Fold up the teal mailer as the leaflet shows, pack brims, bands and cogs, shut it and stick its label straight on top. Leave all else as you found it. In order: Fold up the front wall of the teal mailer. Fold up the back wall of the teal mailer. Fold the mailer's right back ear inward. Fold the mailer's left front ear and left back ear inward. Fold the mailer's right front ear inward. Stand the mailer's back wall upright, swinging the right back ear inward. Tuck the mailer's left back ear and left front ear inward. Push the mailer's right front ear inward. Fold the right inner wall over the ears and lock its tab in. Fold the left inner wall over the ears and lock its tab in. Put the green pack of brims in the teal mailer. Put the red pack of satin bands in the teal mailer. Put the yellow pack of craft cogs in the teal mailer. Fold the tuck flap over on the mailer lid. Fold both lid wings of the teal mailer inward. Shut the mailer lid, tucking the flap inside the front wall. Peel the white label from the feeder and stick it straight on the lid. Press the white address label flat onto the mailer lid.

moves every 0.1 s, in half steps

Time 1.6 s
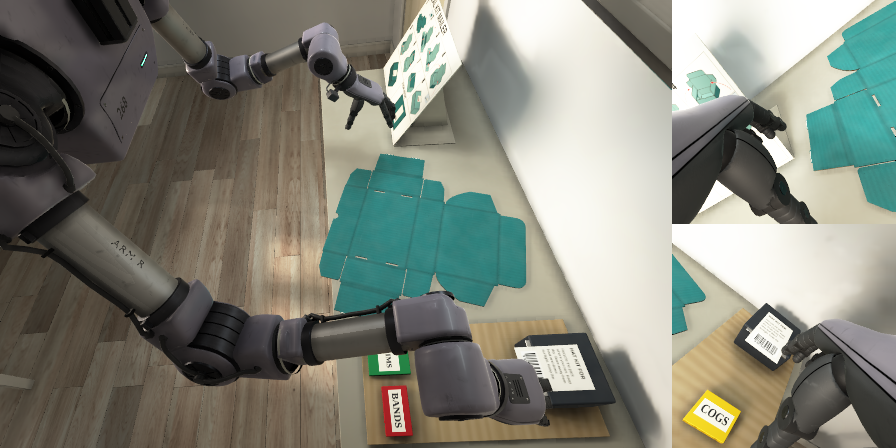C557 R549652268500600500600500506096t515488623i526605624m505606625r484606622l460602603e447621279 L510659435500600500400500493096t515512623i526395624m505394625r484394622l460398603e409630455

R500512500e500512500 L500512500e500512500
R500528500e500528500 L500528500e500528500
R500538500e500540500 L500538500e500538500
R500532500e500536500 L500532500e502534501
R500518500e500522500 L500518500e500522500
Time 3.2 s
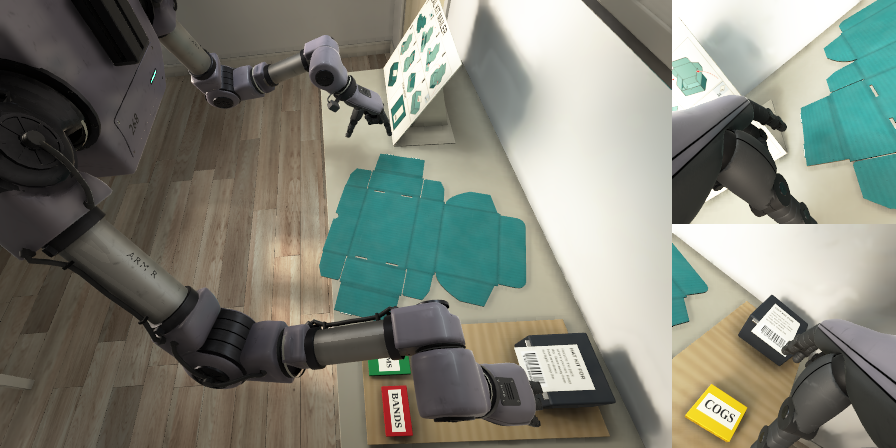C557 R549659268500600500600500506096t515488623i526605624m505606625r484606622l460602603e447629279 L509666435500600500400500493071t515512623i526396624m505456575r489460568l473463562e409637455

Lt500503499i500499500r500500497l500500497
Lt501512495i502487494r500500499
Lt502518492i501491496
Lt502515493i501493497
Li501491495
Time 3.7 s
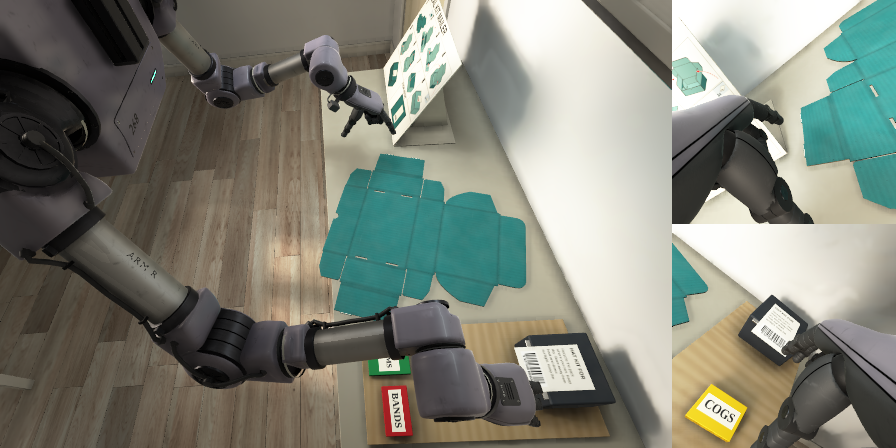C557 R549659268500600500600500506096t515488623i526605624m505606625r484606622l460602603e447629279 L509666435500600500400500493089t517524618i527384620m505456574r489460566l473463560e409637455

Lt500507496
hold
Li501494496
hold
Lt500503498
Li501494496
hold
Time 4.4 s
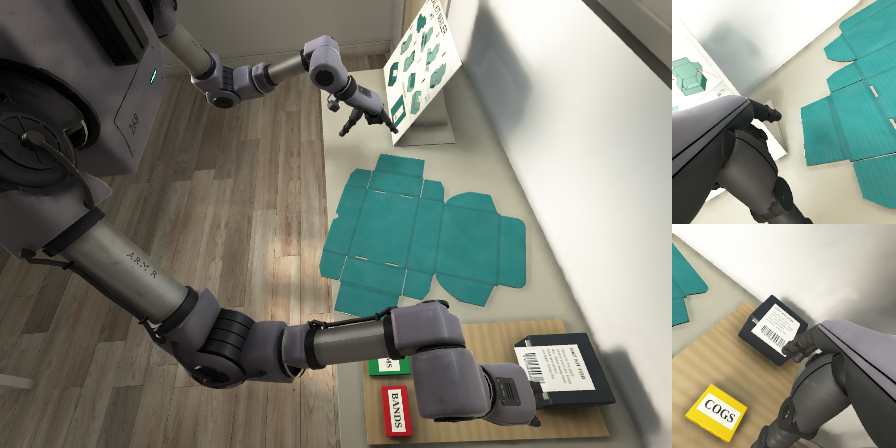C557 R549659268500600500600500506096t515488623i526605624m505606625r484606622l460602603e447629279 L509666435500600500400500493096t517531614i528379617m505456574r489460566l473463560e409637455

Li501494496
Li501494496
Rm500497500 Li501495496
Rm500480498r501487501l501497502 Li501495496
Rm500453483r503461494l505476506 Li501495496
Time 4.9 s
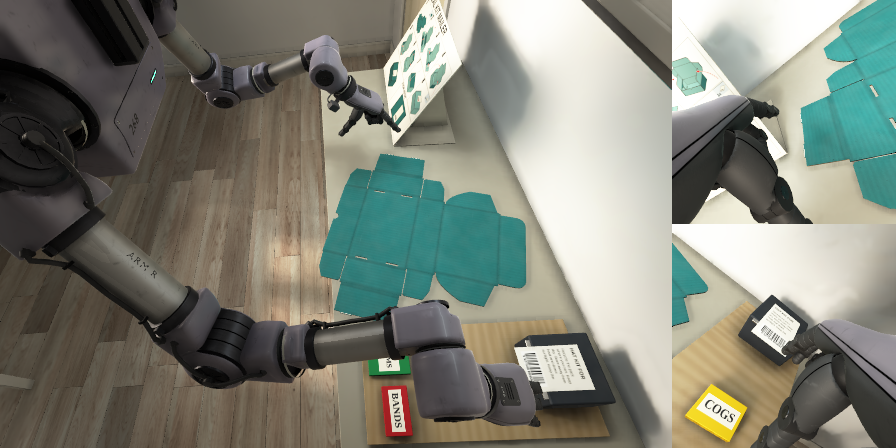C557 R549659268500600500600500506096t515488623i526605624m505599625r484603622l460601604e447629279 L509666435500600500400500493096t517531614i528373613m505456574r489460566l473463560e409637455

Ri500499500m500445459r505440468l511445493
Rm500462455r503450451l512441464 Li501495496
Rm500486468r501477454l506465452 Li501495496
Rm500497487 Li501495495
Rl500500489 Li501495495
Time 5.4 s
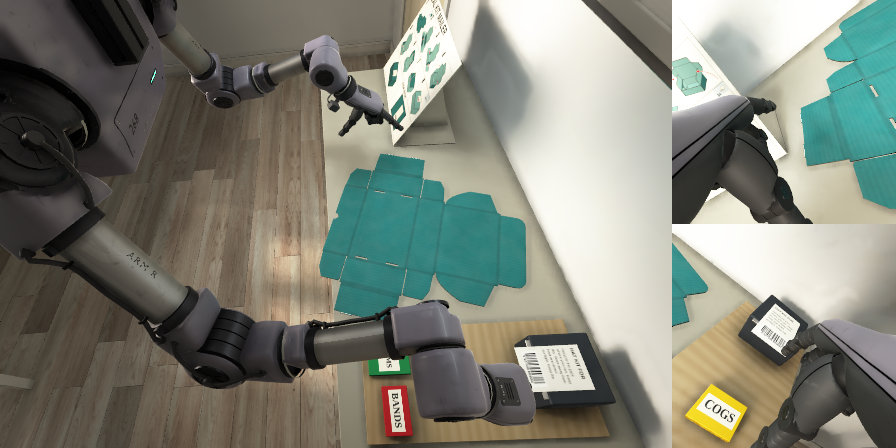C557 R549659268500600500600500506071t515488623i526604624m505544575r489540569l473537563e447629279 L509666435500600500400500493096t517531614i529366607m505456574r489460566l473463560e409637455

Rt500501500i500498501r500500497l500501496
R494508495498502499500t500504501i499492501r500500499 L503502495490488502500i501495495
R485518489495504496500t500507501 L505504489476470504500i501495495
R481524485492506494500t500508501 L506504483469458506500i501496495
R479522484492506494500t500507501i500495500 L506504483468456507500i501496495
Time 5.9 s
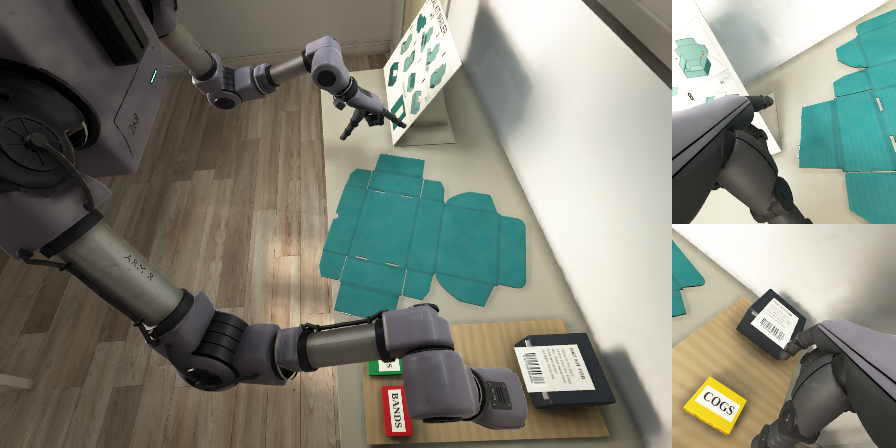C557 R546662266502600497600498504060t515495624i525596626m505543575r489540566l473538559e443631278 L510667432499599487403496476096t517531614i530360601m505456574r489460566l473463560e410638454

R481520485492506494500t500505500 L508504484468456507500i501496495
R479520484492506494500t500506501i500493501m500500499r500500499 L508502486468456507500
R478520486492506494500t500499500i500499500r500500499 L508502486468454507500i501496495
R478518486492504494500t500499500i500501500r500500501 L508502486470454508500i501496495
R479516488493504492500t500500499r500500501 L510502487470454508500
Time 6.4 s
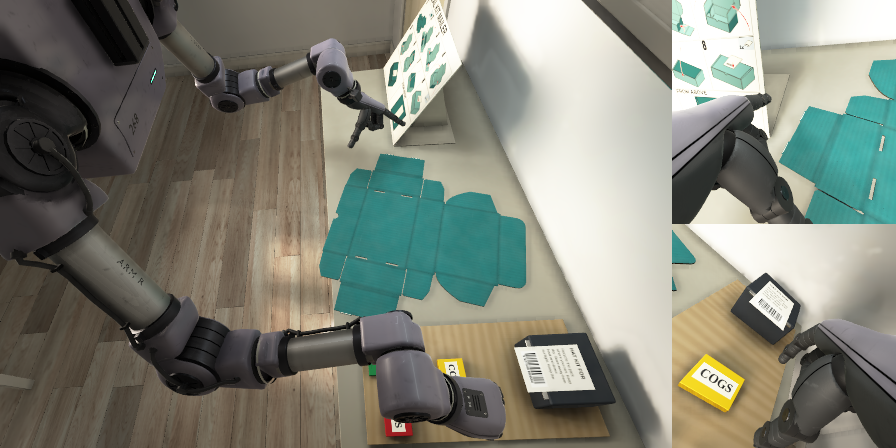C557 R541667262507599490600493499053t515499625i525591626m505543574r489540566l473538559e434634277 L512668428504591459420478444096t517531614i530356596m505456574r489460566l473463560e413638451

R477516487493502492500m500500501 L510502487470454508500i500499498
R476514489493502492500t500501500 L509502491472454509500
R478512490492502494500 L509502491472454509500i500502502
R477512492492502494500 L510502492472452509500i500502502
R477512494494500493500 L510504492473452510500
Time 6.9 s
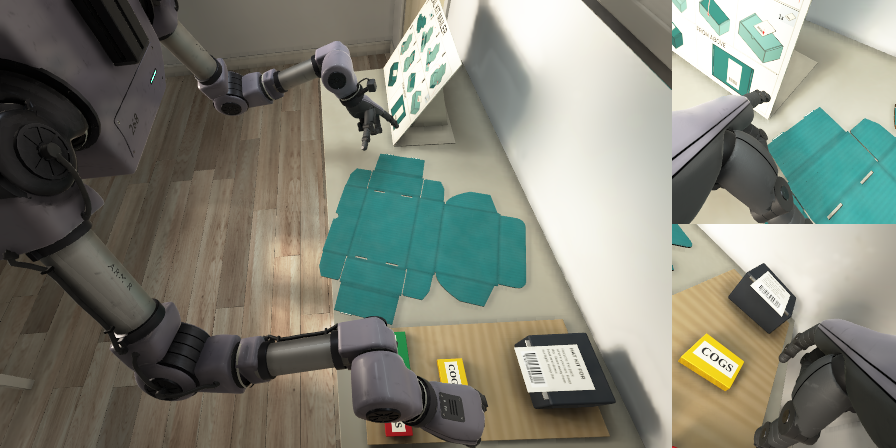C557 R536671259513598482599486498052t515500625i525592626m505543575r489540566l473538559e425636276 L515668424519579441451456425096t517531614i530356596m505456574r489460566l473463560e415639449

R475510493494500493500 L510504493475452511500
R474508495494500493500 L510502493475452511500
R475508497493500492500 L509502495475452511500
R477508498493498492500 L507504494475452511500
R476508500494498493500 L506504496477450511500
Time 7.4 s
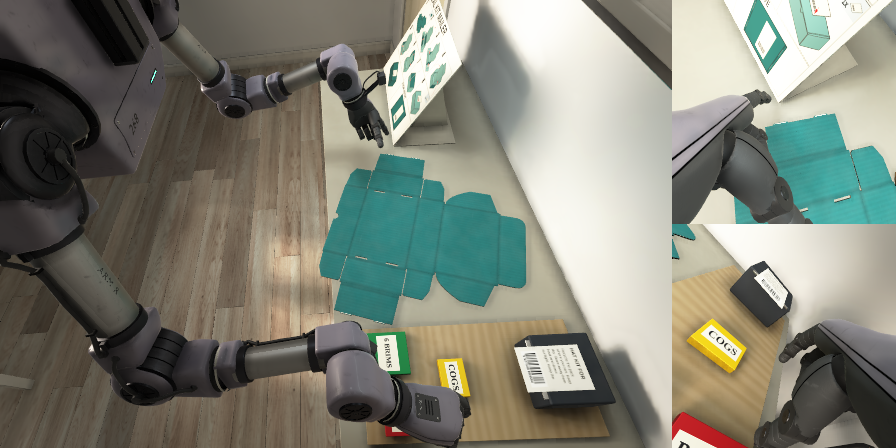C557 R529673258520595477598480500052t515500625i525592626m505543575r489540566l473538559e415637274 L518668422538567437489436424096t517531614i530357597m505456574r489460566l473463560e418639446

R474506499494498493500 L508504497477450511500
R475504502494498493500 L505504498479452512500
R474504504494496493500 L503506497479450512500
R474504504494496493500 L502506496481450513500
R474502504494494493500 L502506496480450515500
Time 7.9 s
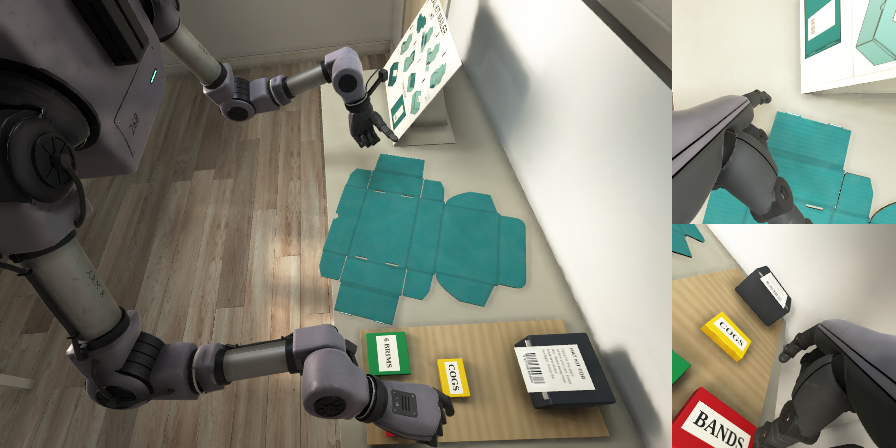C557 R523674258527592473596473503052t515500625i525592626m505543575r489540566l473538559e406636273 L520669422558561446527423442096t517531614i530357597m505456574r489460566l473463560e421639443

R473502505496494494500 L501506498480450515500
R472502507496494494500 L500506500483448514500
R472502509496494494500 L496508498483448514500
R473500512496494494500 L497508497484448517500
R474498512496492494500 L496508498484450517500
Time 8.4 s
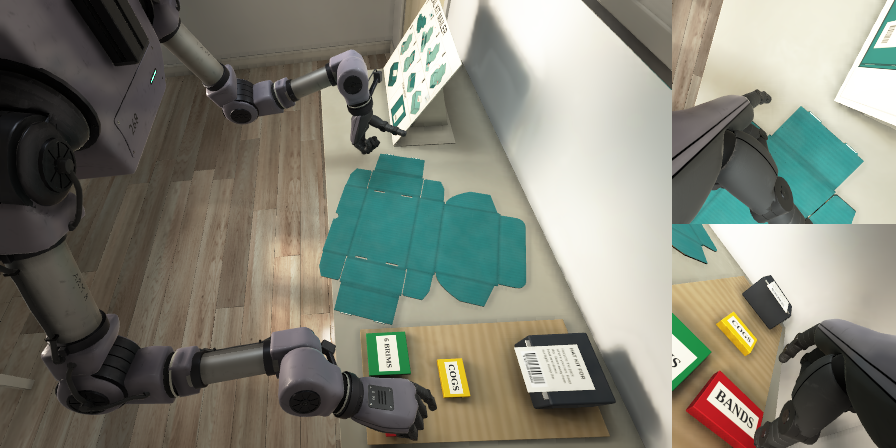C557 R516674260533590471594468510052t515500625i525592626m505543575r489540566l473538559e397635271 L521671422571562466557422475096t517531614i530357597m505456574r489460566l473463560e424639440

R472498513496492494500 L495506496486450516500
R472498513498492495500 L491506496486450516500
R471498515498492495500 L490506493487448518500
R470498517498490495500 L491506496487448518500
R469498519498490495500 L490506493487448518500
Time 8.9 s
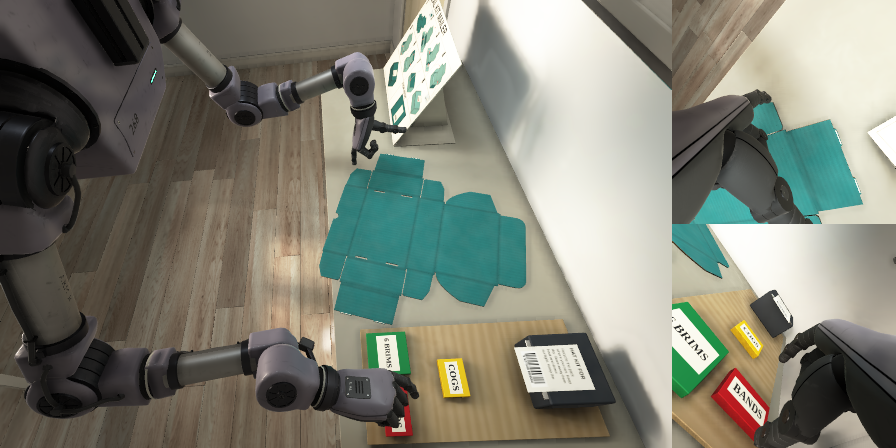C557 R509673264540587471592464518052t515500625i525592626m505543575r489540566l473538559e387632270 L519673422571570491571431514096t517531614i530357597m505456574r489460566l473463560e427639437

R469498519498490495500 L486506492490450517500
R470498522500490496500 L484504491491450520500
R469496523500488496500 L484504491491448520500
R469496523500488496500 L485504489491448520500
R461496537504482491500 L506514472488450521500
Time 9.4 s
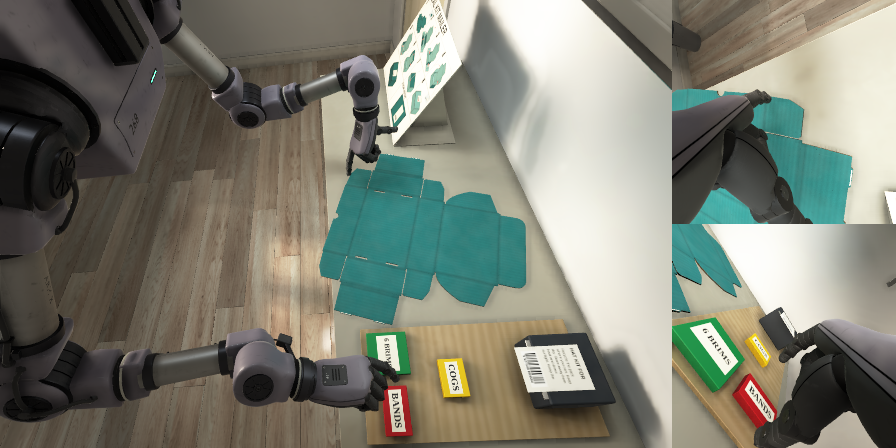C557 R502672270546585474588460527052t515500625i525592626m505543575r489540566l473538559e379629269 L514675421557581514566445552096t517531614i530357597m505456574r489460566l473463560e430638434

R449498558510472487500 L536526450483452523500
R437502575517464488500 L554532430480456524500
R426504585522458490500 L553532419480458524500
R416506587524456496500 L541526415481462522500
R408508585523456502500 L532520416483466523500
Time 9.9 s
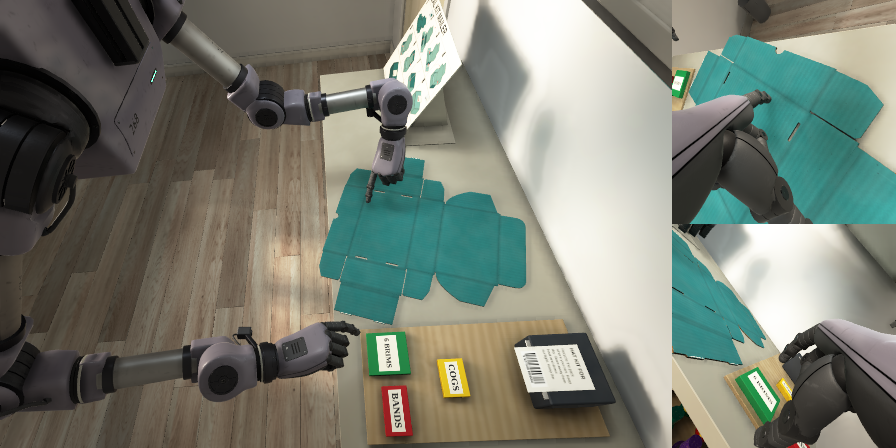C557 R485672290557582502573448545052t515500625i525592626m505543575r489540566l473538559e365621267 L524682403531593517548469582096t517531614i530357597m505456574r489460566l473463560e447631424

R404506579523458506500 L526512419487470523500
R397506576523458508500 L520508419489472524500
R397504567524460511500 L512504422490474522500
R396504564522460514500 L506502426493476521500
R421502547517470512500 L503500446495482515500
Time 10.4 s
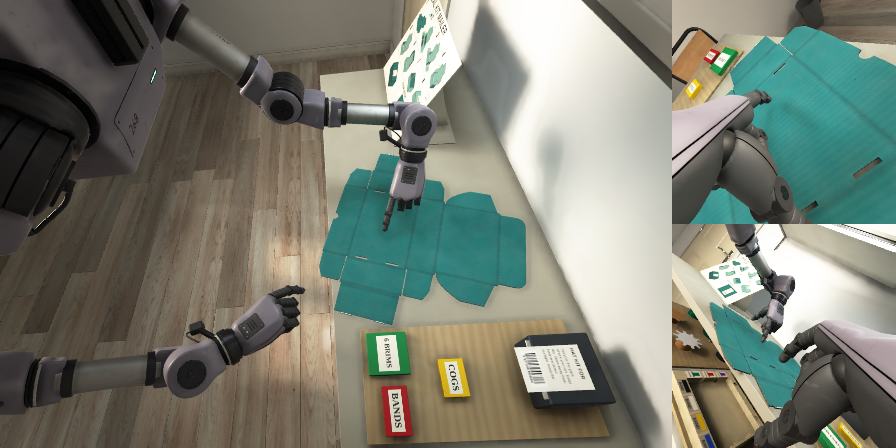C557 R458673310544582536559443558052t515500625i525592626m505543575r489540566l473538559e356612266 L528685383507599513530485594096t517531614i530357597m505456574r489460566l473463560e460621416

R465500519508486506500 L500500476
R491500505 L499500497
hold
hold
hold
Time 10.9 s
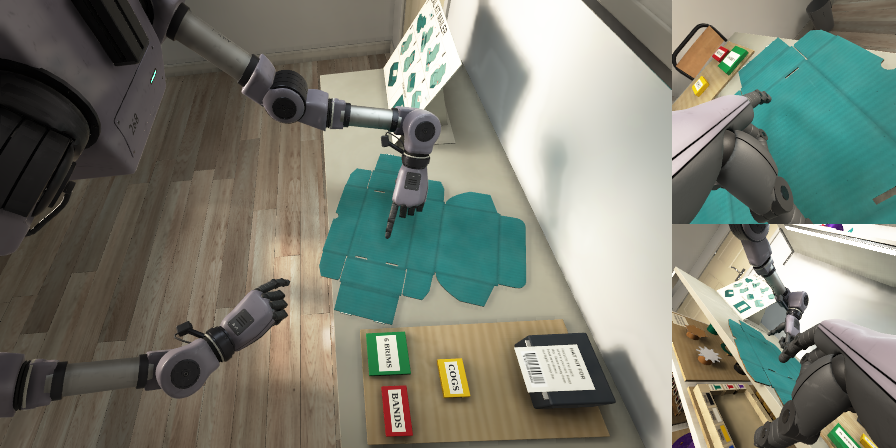C557 R454673312540582541557443559052t515500625i525592626m505543575r489540566l473538559e355610265 L528685380504599513527487595096t517531614i530357597m505456574r489460566l473463560e461619414

hold
R503500499
hold
hold
hold
R475532515507502494500 L502522501
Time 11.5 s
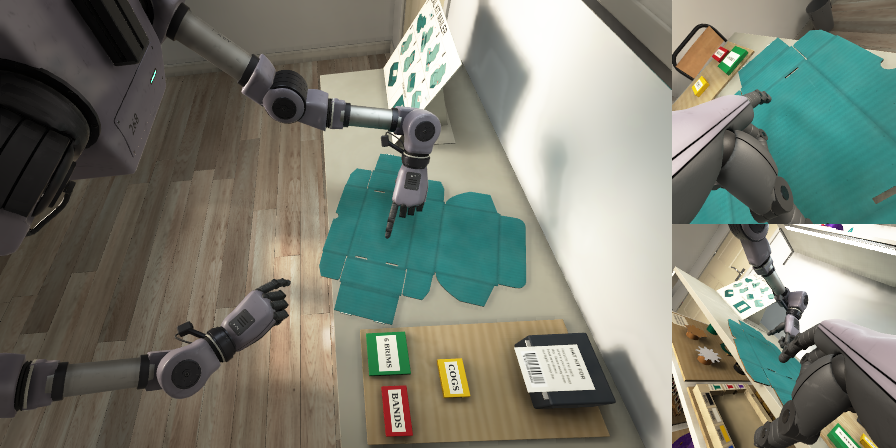C557 R454673312540582541556443559052t515500625i525592626m505543575r489540566l473538559e355610265 L528685380504599513528487595096t517531614i530357597m505456574r489460566l473463560e461619414

R450562532512502488500 L503542499
R435576545516504483500 L498546504
R443574542516504483500 L499536502
R465572543516504483500 L501532498
R486566551516504483500 L502530501i500501502
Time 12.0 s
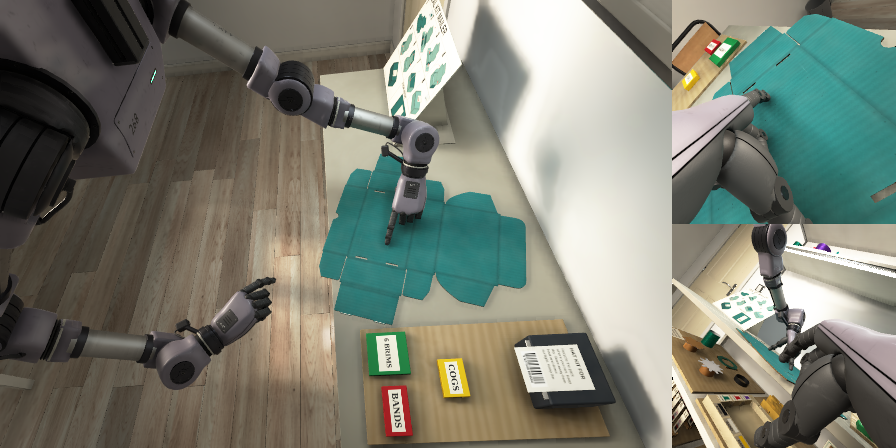C557 R442690322552570550550428549052t515500625i525592626m505543575r489540566l473538559e351620290 L528693380504599512528488595096t518532614i531355594m505456574r489460566l473463560e466614416

R499542537512502488500 L498528499i500504506
L495524502t498497502i499505507
Lt497495503i499510512
Lt496493504i499509511
Lt496492505i499506508
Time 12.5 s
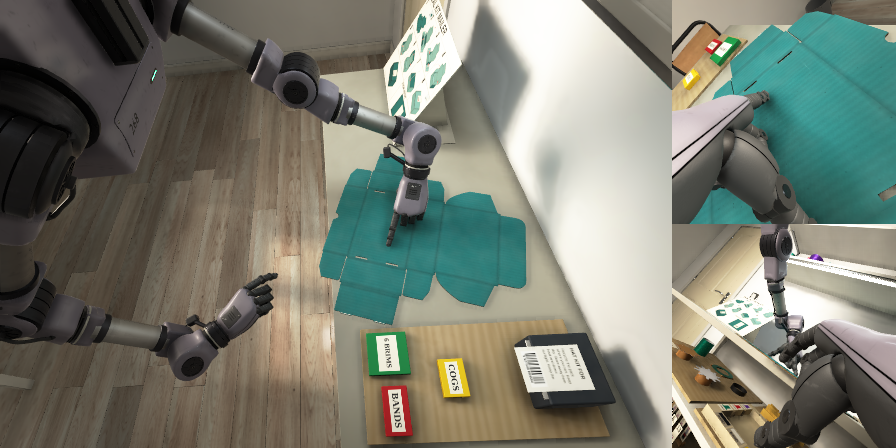C557 R442695327556564553546423544052t515500625i525592626m505543575r489540566l473538559e355625296 L529694379503599511528489595096t521534612i531353593m505456574r489460566l473463560e469611416

Li500503504
hold
R496498498
hold
hold
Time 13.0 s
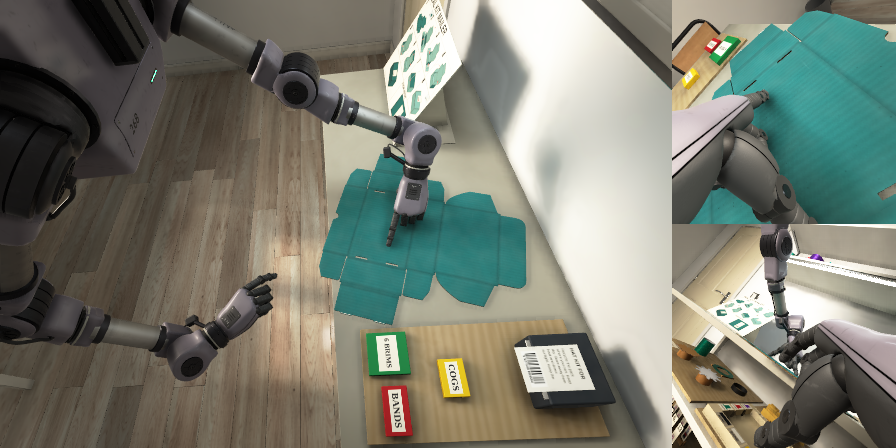C557 R441695327556564553546423544052t515500625i525592626m505543575r489540566l473538559e354625296 L529694379504599512528488595096t521534612i531352591m505456574r489460566l473463560e469611415

hold
R513526528509502491500 L480522506503496499500
R527550556517504482500 L466522506501490498500
R537562577522506477500 L450524508502486501500
R532560570520506481500 L436524506503484503500
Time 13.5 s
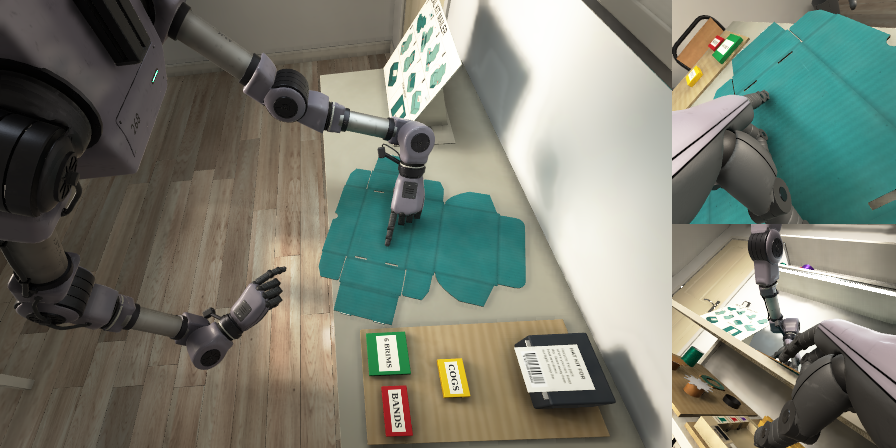C557 R447703336564552557538415535052t515500625i525592626m505543575r489540566l473538559e367634306 L526694380504599512522488597096t513532613i531353592m505456574r489460566l473463560e459621415

R518538543512502488500 L429524507504484502500t504497502i500499499
L423524509502482501500i500498497
L420522507502480501500t504497503i500498497
L420520507501478503500i500500501
L422518506501478503500t505495505i500503504
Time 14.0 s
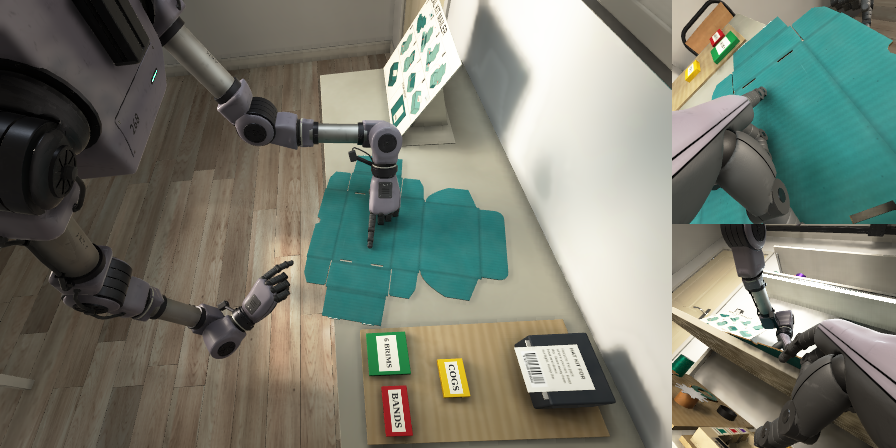C557 R450707342567545559534411530052t515500625i525592626m505543575r489540566l473538559e376639311 L511694381502599514506486599096t510533612i531349586m505456574r489460566l473463560e437636413

L425518505498480504500t506493505i499507510
L427518506497480503500
L431520506496482505500
L441520508498484504500t506498502i499509512
L451518506499488502500t506496504i499509512
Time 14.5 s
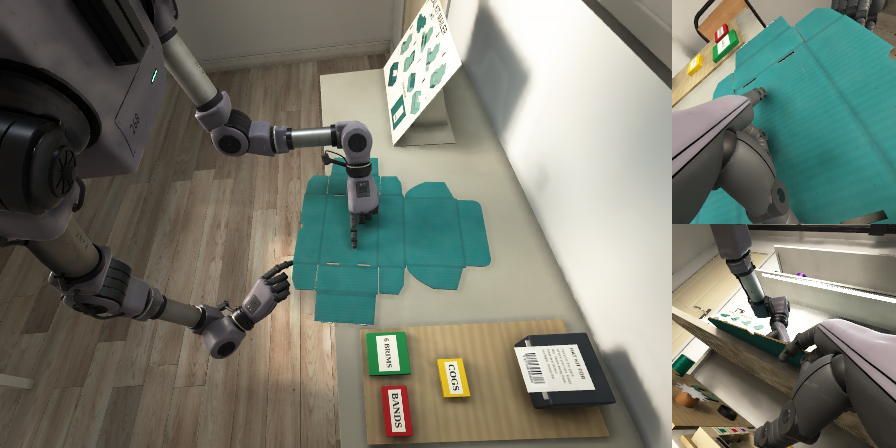C557 R450707342567545559534411530052t515500625i525592626m505543575r489540566l473538559e376639311 L497694382500599513491487599096t510533612i531351589m505456574r489460566l473463560e420642412

L466518506499492502500i499509512
Lt506495504i499510512
hold
Li499510512
hold
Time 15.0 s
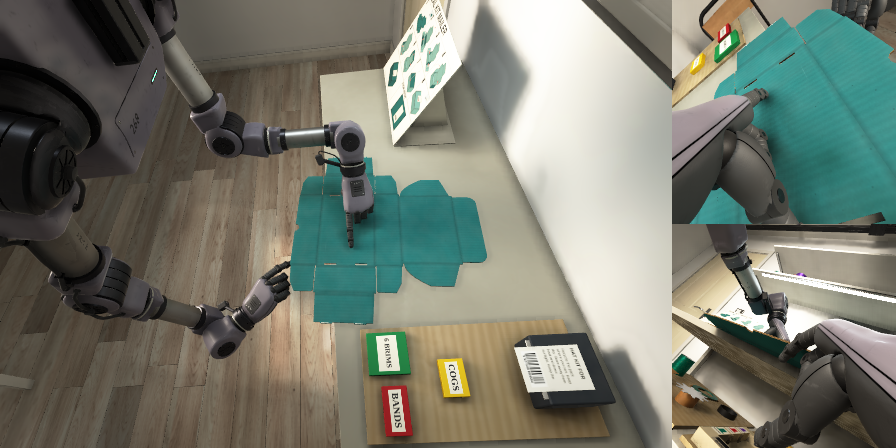C557 R450707342567545559534411530052t515500625i525592626m505543575r489540566l473538559e376639311 L495694382500599512488488599096t509533612i531352591m505456574r489460566l473463560e417643413

hold
R493502501
R492502503
hold
hold
hold
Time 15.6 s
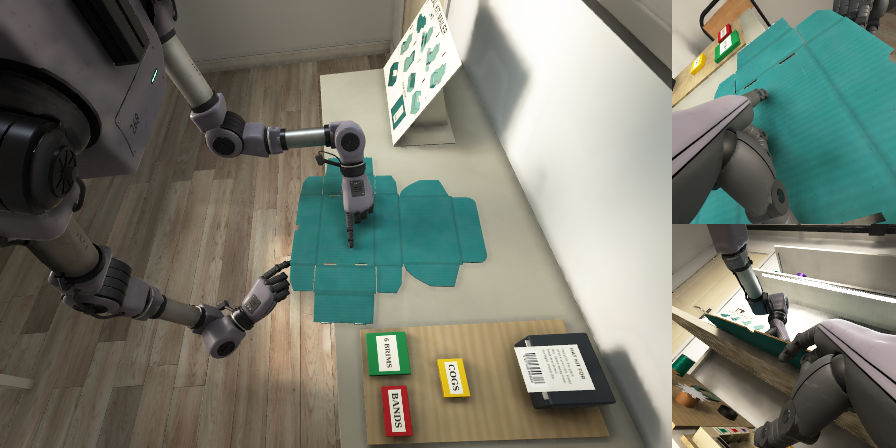C557 R450707342567545559534411530052t515500625i525592626m505543575r489540566l473538559e376639311 L495694382500599512488488599096t509533612i531352591m505456574r489460566l473463560e417643413

L475520506503492503500
L467520505503484503500
L463520505502480501500
L465518504502482501500
L472518503504486502500
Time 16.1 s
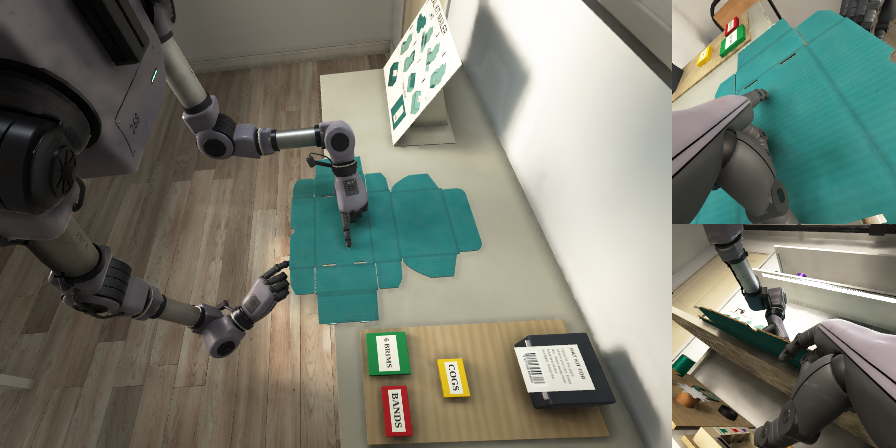C557 R450708342567545559534411530052t515500625i525592626m505543575r489540566l473538559e376639311 L490694382498599512478488597096t510533612i531353591m505456574r489460566l473463560e411644412

hold
hold
hold
R517490506499502502500
R534478513497502503500
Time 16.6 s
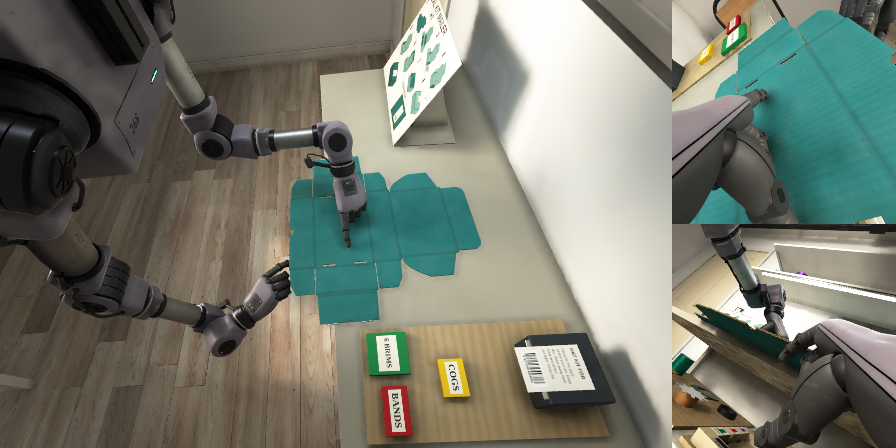C557 R452706343567546559535411530052t515500625i525592626m505543575r489540566l473538559e376639311 L490694382498599512476488596096t510533612i531353592m505456574r489460566l473463560e410644412

R524460511494500508500
R500446500490500513500
R496434494485500519500
R509430495478498523500
R522436495478496525500i501506499
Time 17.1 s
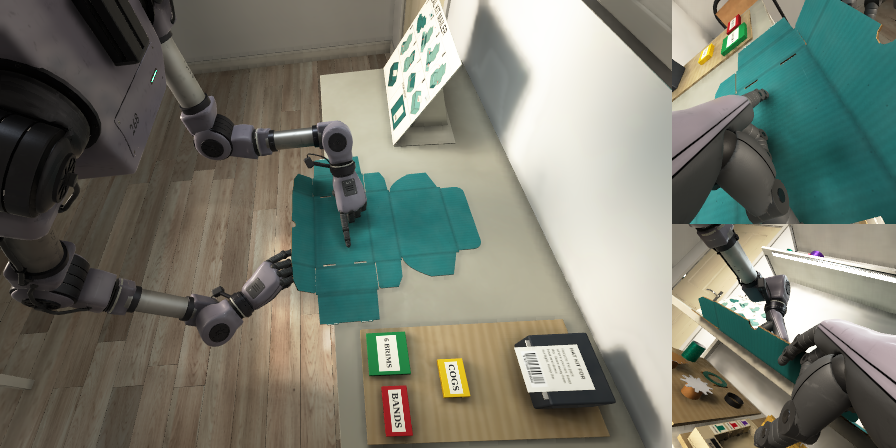C557 R455693343557564552547423543050t515500625i524588627m505543575r489540566l473538559e360631310 L490694382498599512476488596096t510533612i531353592m505456574r489460566l473463560e410644412

R532442497477496527500
R541450497475494526500i501507498
R547460498475492526500i501507498
R552472497475490526500
R553482500475492526500i501509499
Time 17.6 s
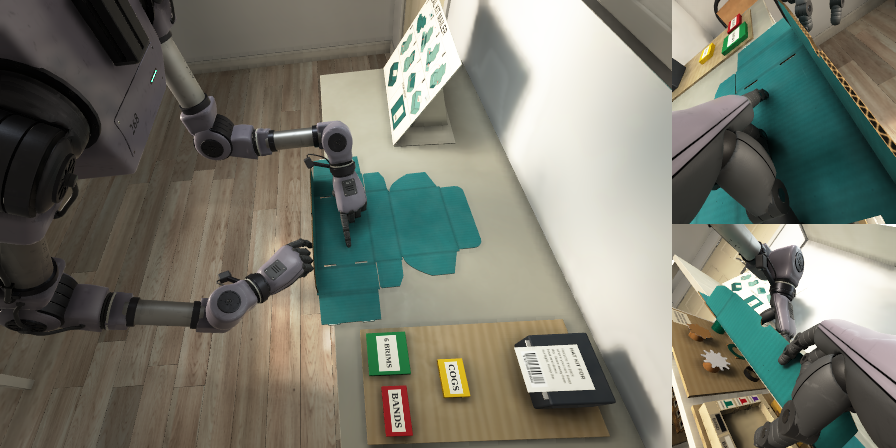C557 R465684342536585537559448562050t515500625i524588625m505543575r489540566l473538559e360630300 L490694382498599512476488596096t511533612i531353592m505456574r489460566l473463560e410644412

R550490501475492526500i501510499
R542498500476494524500i501511499
R526504496484496517500
R503502497492498507500i501507499
R467492496494492508500
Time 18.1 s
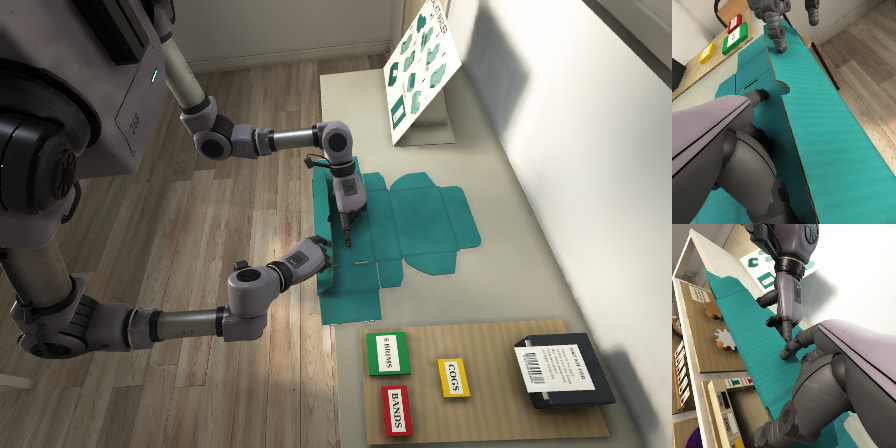C557 R471683341523594525562466571055t515500625i525597625m505543575r489540566l473538559e372635291 L490694382498599512476488596096t511533612i531353592m505456574r489460566l473463560e410644412

R437482493491484511500i500502500
R418474487488480512500i500499501
R414466480489482510500i500497501
R432442471491488509500i500496501
R455426468492490507500i500495501
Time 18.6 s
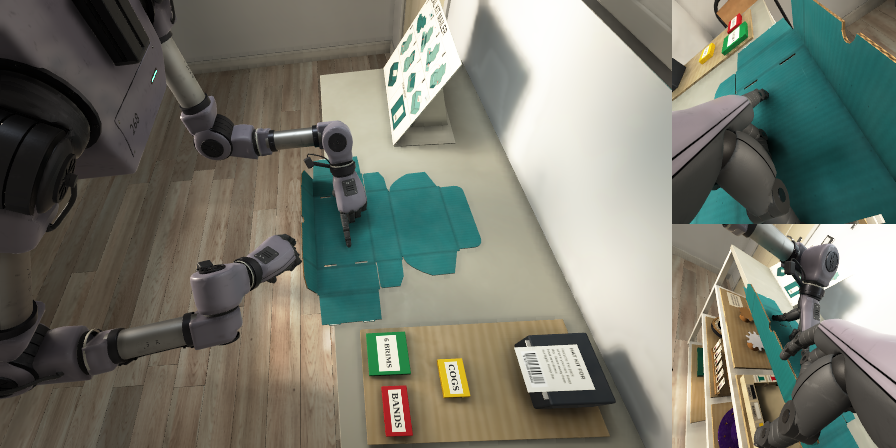C557 R454672336513597518554477581054t515500625i525596626m505543575r489540566l473538559e365625275 L490694382498599512476488596096t511533612i531353592m505456574r489460566l473463560e410644412

R479444479
hold
hold
hold
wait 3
R498502499
